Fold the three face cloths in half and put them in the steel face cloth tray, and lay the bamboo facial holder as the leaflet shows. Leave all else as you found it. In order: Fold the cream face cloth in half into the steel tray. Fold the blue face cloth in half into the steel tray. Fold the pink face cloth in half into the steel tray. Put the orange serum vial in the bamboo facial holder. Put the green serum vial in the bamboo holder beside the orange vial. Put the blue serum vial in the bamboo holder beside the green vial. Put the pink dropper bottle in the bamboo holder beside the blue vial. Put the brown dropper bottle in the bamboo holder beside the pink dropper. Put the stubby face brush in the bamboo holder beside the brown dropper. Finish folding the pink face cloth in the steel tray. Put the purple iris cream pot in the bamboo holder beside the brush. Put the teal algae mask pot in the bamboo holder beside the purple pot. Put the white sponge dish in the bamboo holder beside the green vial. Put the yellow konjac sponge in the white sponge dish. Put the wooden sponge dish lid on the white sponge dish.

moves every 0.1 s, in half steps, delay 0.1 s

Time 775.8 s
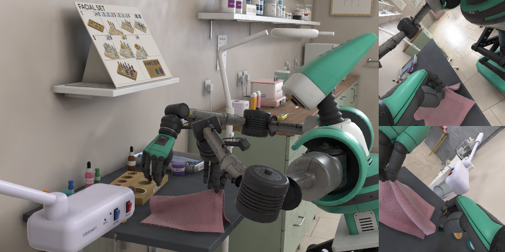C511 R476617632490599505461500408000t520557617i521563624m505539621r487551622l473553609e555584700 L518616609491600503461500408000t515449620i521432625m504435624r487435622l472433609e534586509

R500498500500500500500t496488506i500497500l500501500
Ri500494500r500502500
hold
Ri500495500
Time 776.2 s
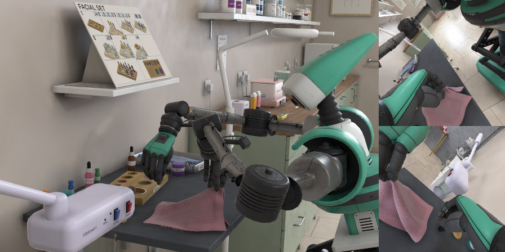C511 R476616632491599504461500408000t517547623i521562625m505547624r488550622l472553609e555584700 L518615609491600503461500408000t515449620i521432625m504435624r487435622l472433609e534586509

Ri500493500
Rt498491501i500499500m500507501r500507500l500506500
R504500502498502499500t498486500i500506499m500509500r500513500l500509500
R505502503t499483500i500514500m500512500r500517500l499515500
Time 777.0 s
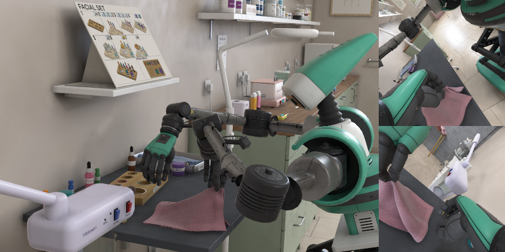C511 R477616633491600502459498409029t515523624i521569626m504566625r487571622l472570609e556585702 L518616609491600503461500408000t515449620i521432625m504435624r487435622l472433609e534586509

R507504504494504499500i500507500m500511500
R507504504494504499500l500503500
R509504505495506497500
R508504506495506497500
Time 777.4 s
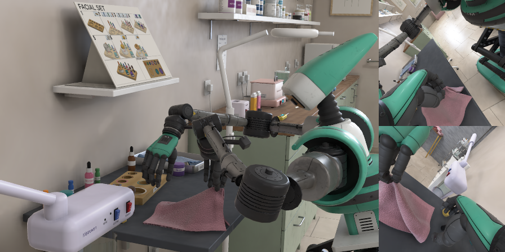C511 R479617633492600499456495410061t515508624i521586626m504584625r487585622l472587610e558586705 L518616609491600503461500408000t515449620i521432625m504435624r487435622l472433609e534586509

R509504505494504499500
R509504505494504499500
R509504505494506499500
R509504505495506497500
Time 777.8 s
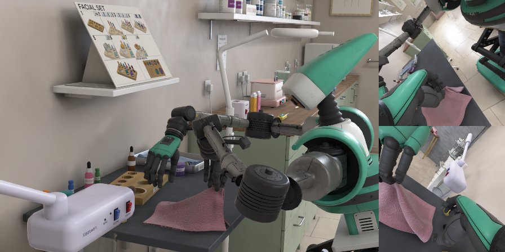C511 R480618634493600495453492412062t515508624i521586626m504585625r487586622l472588610e559588708 L518616609491600503461500408000t515449620i521432625m504435624r487435622l472433609e534586509

R507504504496504498500
R507504504496504500500
R507504504494504499500
R507504504495504497500
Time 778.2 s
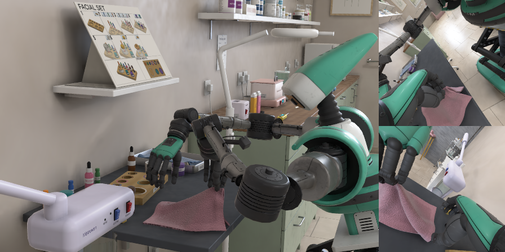C511 R482619635494599491449489415062t515508624i521586626m504585625r487586622l472588610e561589710 L518616609491600503461500408000t515449620i521432625m504435624r487435622l472433609e534586509

R507504504496504498500
R507504504496504500500
R505502503
R504500502498502499500
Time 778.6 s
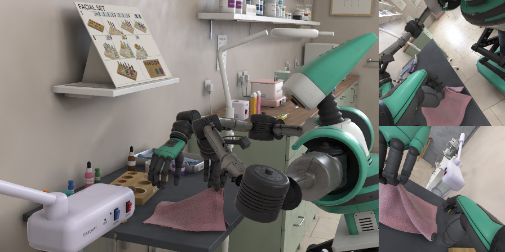C511 R483620636494599488446487417062t515508624i521586626m504585625r487586622l472588610e563591713 L518616609491600503461500408000t515449620i521432625m504435624r487435622l472433609e534586509

hold
hold
R502506501
R502514501
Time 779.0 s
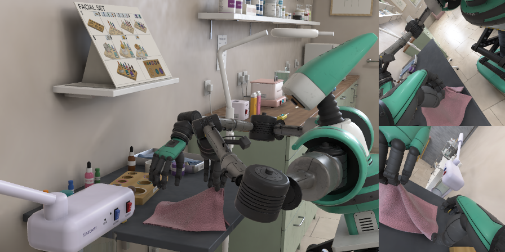C511 R484620636495599487446486417062t515508624i521586626m504585625r487586622l472588610e563591713 L518616609491600503461500408000t515449620i521432625m504435624r487435622l472433609e534586509

R503520499
R503522499
R502526501
R502528501
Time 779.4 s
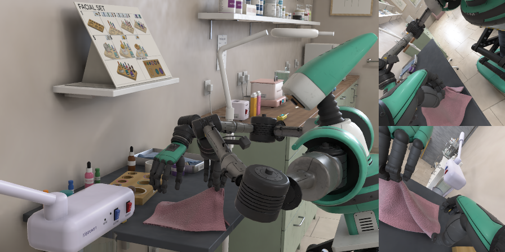C511 R484623636495599487446486417062t515508624i521586626m504585625r487586622l472588610e564593714 L518616609491600503461500408000t515449620i521432625m504435624r487435622l472433609e534586509

R502528501
R504528500
R504526500
R503522499
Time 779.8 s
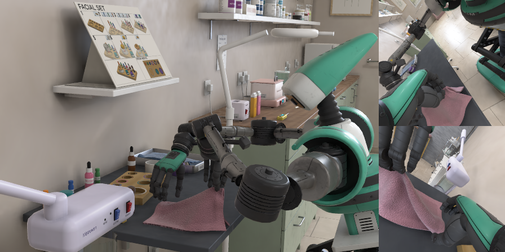C511 R484630636495599487446486417062t515508624i521586626m504585625r487586622l472588610e565595714 L518616609491600503461500408000t515449620i521432625m504435624r487435622l472433609e534586509

R501520498
R503518499
R502510501
hold
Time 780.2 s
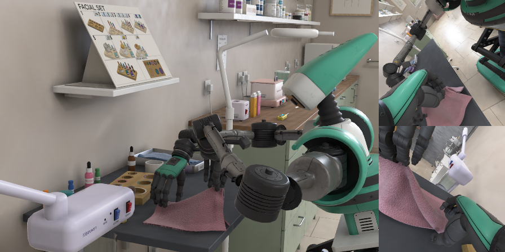C511 R485634636495599487446486417062t515508624i521586626m504585625r487586622l472588610e565598714 L518616609491600503461500408000t515449620i521432625m504435624r487435622l472433609e534586509

hold
hold
R501502498503500499500
R501504498505500498500
R500506500508500497500
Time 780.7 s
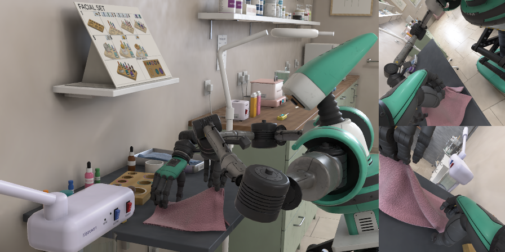C511 R485635636495599488446487417062t515508624i521586626m504585625r487586622l472588610e565598714 L518616609491600503461500408000t515449620i521432625m504435624r487435622l472433609e534586509

R500506500511500496500
R500508500509500496500
R501506498509500496500
hold
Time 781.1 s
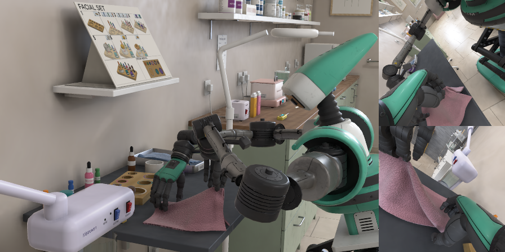C511 R485637636497600494445494416062t515508624i521586626m504585625r487586622l472588610e563596712 L518616609491600503461500408000t515449620i521432625m504435624r487435622l472433609e534586509

hold
R502500501
hold
Rt500504500i500498500m500497500r500497500l500499500
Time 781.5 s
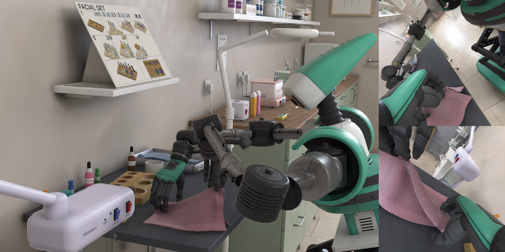C511 R485638636499600497445497416062t515508624i521586626m504585625r487586622l472588610e563595712 L518616609491600503461500408000t515449620i521432625m504435624r487435622l472433609e534586509

Rt500506500i500496500m500495500r500495500l500497500
Ri500496500r500495500l500497500
Rt500505500i500495500m500495500r500495500l500497499
Rt500504500i500495500m500495500r500495500l500497500
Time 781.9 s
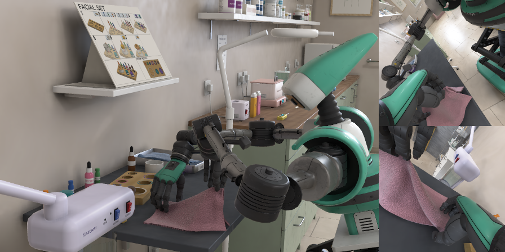C511 R485638636498600497445496416053t515513624i521582626m504581625r487581622l473585610e563595712 L518616609491600503461500408000t515449620i521432625m504435624r487435622l472433609e534586509

Rt500504500i500495500m500495500r500495500l500496500
Rt500504500i500495500m500495500r500495500l500495500
Rt500504500i500494500m500495500r500495500
Rt500504500i500494500m500495500r500495500l500496500
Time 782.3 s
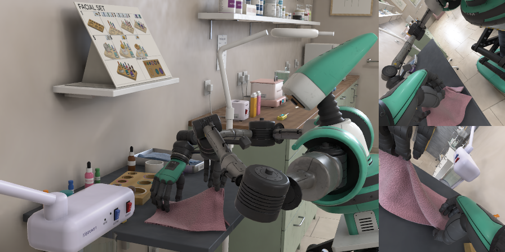C511 R485638636498600497445496416043t515518624i521576626m504575625r487575622l473580609e563595712 L518616609491600503461500408000t515449620i521432625m504435624r487435622l472433609e534586509

Rt500504500i500494500m500495500r500495500l500495500
Rt500504500i500494500m500495500r500495500
Rt500504500i500494500m500495500r500495500l500496500
Rt500505500i500494500m499495500r500494500l500495500
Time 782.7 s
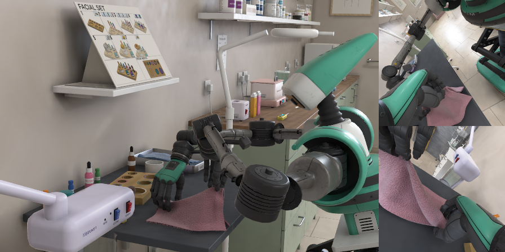C511 R485638636498600497445496416031t515522624i521569626m504568625r487569622l473574609e563595712 L518616609491600503461500408000t515449620i521432625m504435624r487435622l472433609e534586509

Rt500505500i500494500m499495500r500494500
Rt500505500i500493500m500495500r500494500l500495500
Rt500505500i500493500m500495500r500494500l500495500
Rt500505500i500493499m500495500r500494500l500495500
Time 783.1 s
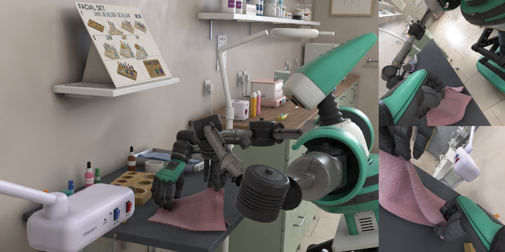C511 R485638636498600497445496416020t515527625i521562626m504563625r487562622l473570609e563595712 L518616609491600503461500408000t515449620i521432625m504435624r487435622l472433609e534586509

Rt500505500i500493499m500495500r500494500l500495500
Rt500505500i500493500m500495500r500494500l500495500
Rt500506500m500495500r500494500l500495500
Rt500507499i499492498m500495500r500494500l500495500
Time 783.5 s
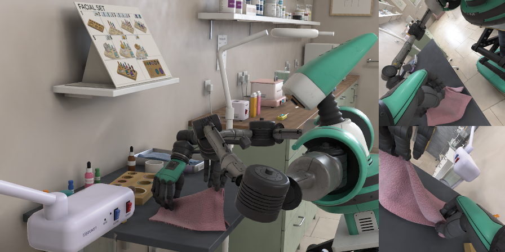C511 R485638636498600497445496416008t515532625i522555626m504556625r487554622l473562609e563595712 L518616609491600503461500408000t515449620i521432625m504435624r487435622l472433609e534586509

Rt500509499m500494500r500495500l500495500
Rt500504499i499496499m500493499l500495500
Rt500507498i500496498m500497498l500494500
Rt501520494i499488496m501494497l500493500
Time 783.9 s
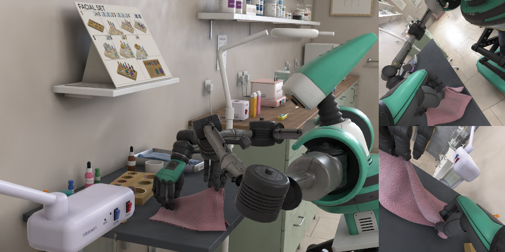C511 R485637636498600497445496416005t515532626i521553626m503552627r487548622l473556609e563595712 L518616609491600503461500408000t515449620i521432625m504435624r487435622l472433609e534586509

Rt503532488i498483493m501491495
Rt504538482i497478490m501489494
Rt504538482m501488494
Ri494482491
